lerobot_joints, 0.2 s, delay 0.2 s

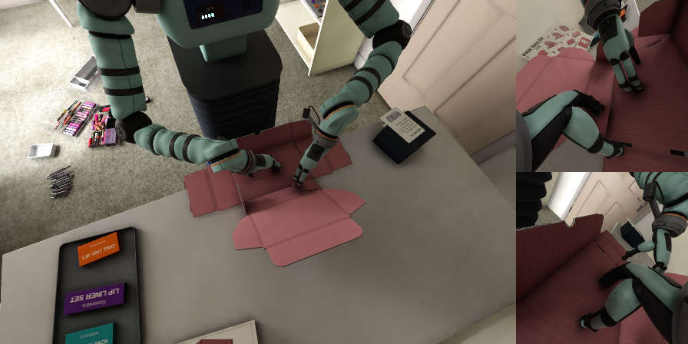R joints 29 21 -36 101 80 -88 -11, 389 -21 815, 1 1 -100, 10 99 1, 61, tips 13 2 104, 18 76 105, 3 76 105. L joints 43 46 -56 108 65 -62 30, 440 90 838, -1 0 -100, -62 78 0, 62, tips 12 -3 105, 18 -76 106, 3 -77 105. Torso joints 277. Base. Camera 656 -141 1473, -38 15 -91, 36 93 0
{"right_j1.pos": 28.5, "right_j2.pos": 21.3, "right_j3.pos": -36.0, "right_j4.pos": 101.3, "right_j5.pos": 79.6, "right_j6.pos": -88.4, "right_j7.pos": -10.8, "right_grip.pos": 76, "right_thumb_x.pos": 12.6, "right_thumb_y.pos": 2.5, "right_thumb_z.pos": 104.5, "right_index_x.pos": 17.7, "right_index_y.pos": 76.1, "right_index_z.pos": 105.4, "right_middle_x.pos": 3.4, "right_middle_y.pos": 76.3, "right_middle_z.pos": 105.2, "left_j1.pos": 43.0, "left_j2.pos": 46.3, "left_j3.pos": -55.8, "left_j4.pos": 108.2, "left_j5.pos": 65.5, "left_j6.pos": -61.9, "left_j7.pos": 30.3, "left_grip.pos": 76, "left_thumb_x.pos": 12.5, "left_thumb_y.pos": -2.7, "left_thumb_z.pos": 105.0, "left_index_x.pos": 18.3, "left_index_y.pos": -76.5, "left_index_z.pos": 105.8, "left_middle_x.pos": 3.0, "left_middle_y.pos": -77.3, "left_middle_z.pos": 105.3, "t1.pos": 276.5, "forward.pos": 0.0, "left.pos": 0.0, "turn_left.pos": 0.0}

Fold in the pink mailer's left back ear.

{"right_j1.pos": 28.2, "right_j2.pos": 21.0, "right_j3.pos": -36.2, "right_j4.pos": 99.6, "right_j5.pos": 79.1, "right_j6.pos": -87.8, "right_j7.pos": -12.2, "right_grip.pos": 79, "right_thumb_x.pos": 11.7, "right_thumb_y.pos": 2.5, "right_thumb_z.pos": 104.5, "right_index_x.pos": 17.6, "right_index_y.pos": 76.8, "right_index_z.pos": 105.4, "right_middle_x.pos": 3.7, "right_middle_y.pos": 80.9, "right_middle_z.pos": 106.3, "left_j1.pos": 40.8, "left_j2.pos": 49.6, "left_j3.pos": -56.1, "left_j4.pos": 112.3, "left_j5.pos": 66.8, "left_j6.pos": -58.4, "left_j7.pos": 24.3, "left_grip.pos": 77, "left_thumb_x.pos": 12.6, "left_thumb_y.pos": -2.3, "left_thumb_z.pos": 105.0, "left_index_x.pos": 18.5, "left_index_y.pos": -76.5, "left_index_z.pos": 105.4, "left_middle_x.pos": 3.0, "left_middle_y.pos": -77.3, "left_middle_z.pos": 104.3, "t1.pos": 275.8, "forward.pos": 0.0, "left.pos": 0.0, "turn_left.pos": 0.0}
